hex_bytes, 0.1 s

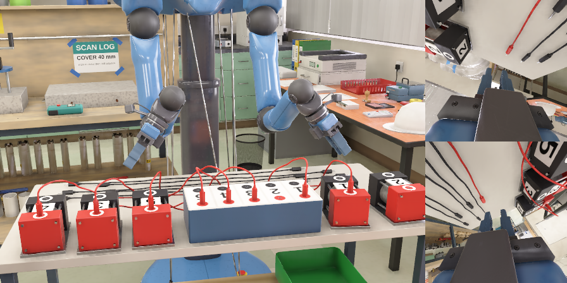R -242 444 1252, -55 77 -34, 14 -31 -94, 22. L 390 440 1342, 60 80 -5, -22 23 95, 22. Base. Camera 1399, 0 29 96, 100 1 0

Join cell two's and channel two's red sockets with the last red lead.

7FD7A88A8883778786C5584384F8797AA77E887C55800800800
